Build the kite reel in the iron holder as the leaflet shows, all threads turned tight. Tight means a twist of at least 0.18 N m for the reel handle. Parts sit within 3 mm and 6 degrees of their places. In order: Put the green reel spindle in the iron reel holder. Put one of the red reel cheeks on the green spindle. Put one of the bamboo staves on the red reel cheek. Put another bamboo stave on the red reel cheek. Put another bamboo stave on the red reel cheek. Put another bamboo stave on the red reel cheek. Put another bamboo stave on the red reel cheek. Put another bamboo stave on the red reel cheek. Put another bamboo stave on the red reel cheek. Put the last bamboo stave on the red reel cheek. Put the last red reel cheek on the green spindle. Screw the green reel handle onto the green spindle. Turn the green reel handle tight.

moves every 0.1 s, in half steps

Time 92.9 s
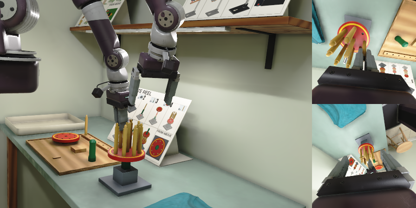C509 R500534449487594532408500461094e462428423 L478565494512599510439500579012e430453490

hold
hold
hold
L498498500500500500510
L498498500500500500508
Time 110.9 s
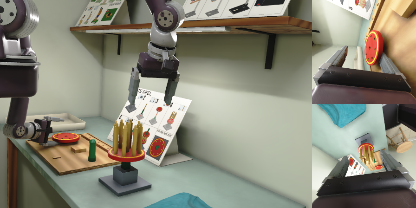C509 R500534449487594532408500461094e463427424 L400595578548520585490598482094e374516536

hold
L498498498500500500460
L498498498500500500460
L498498500500500500460
L498498500500500500460
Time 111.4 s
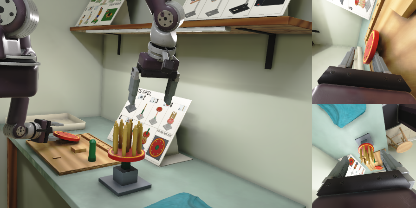C509 R500534449487594532408500461094e463427424 L400595578548521585490598482053e374516536

L498498498500500500460
L498498498500500500476
hold
hold
L500490498
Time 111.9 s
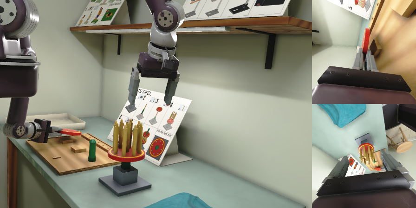C509 R500534449487594532408500461094e463427424 L400595578548521585490598481012e374515536

L500452498
Re500500498 L504414496502502500500e509422525
Re498500500 L522402484504510498500e517418530
L545406471504520496500
L566420455503528494500
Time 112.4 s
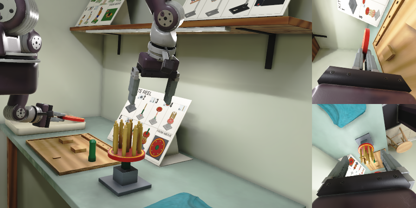C509 R500534449487594532408500461094e463427423 L405576575554521581489598482012e377497541

L577434444505534491500
L580440437505538491500
L576444434503538494500
Re500502500 L573448430503538494500e542468502
L571452428503540494500
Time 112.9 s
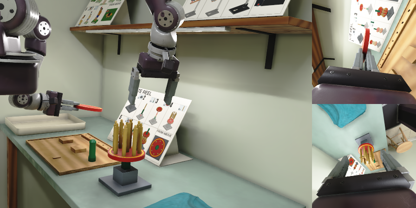C509 R500534449487594532408500461094e463427423 L426560558578516560489599488012e388485538

L569456426503540494500
L565458425501538492500
L560462421501538492500
L556466420501540494500
L554468420501540494500
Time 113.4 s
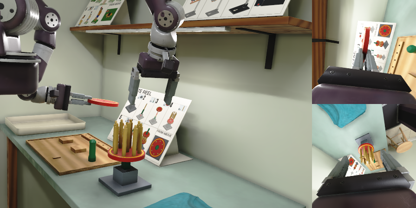C509 R500534449487594532408500461094e463427423 L443550538595511530491599493012e398478532

L552470420501538494500
L548474421501538494500
L546478419501540494500
L544482421501540494500
L542486423501538494500
